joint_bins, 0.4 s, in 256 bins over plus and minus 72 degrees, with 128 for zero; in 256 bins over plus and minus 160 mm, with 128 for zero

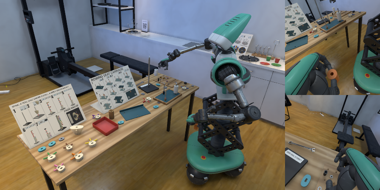R joints 111 75 -116 103 -123 42 -98, 586 -362 149, 18 30 -94, 87 -50 1, 33, tips 16 13 109, 15 80 110, 6 44 75, -10 41 66, -22 39 59. L joints -34 28 53 118 92 -99 -54, 207 398 78, -24 -24 -94, -71 71 0, 12, tips 17 -28 107, 18 -64 108, 6 -45 63, -10 -43 56, -22 -42 50. Torso joints 211. Base. Camera 284 1559 940, 22 -84 -49, -97 -26 1

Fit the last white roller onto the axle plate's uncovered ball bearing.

128 128 128 128 128 128 128 90 128 128 128 128 128 128 128 128 128 128 128 128 128 128 128 128 128 128 129 128 128 128 0 128 128 128 128 128 128 128 128 128 128 128 128 128 128 128 128 128 109 132
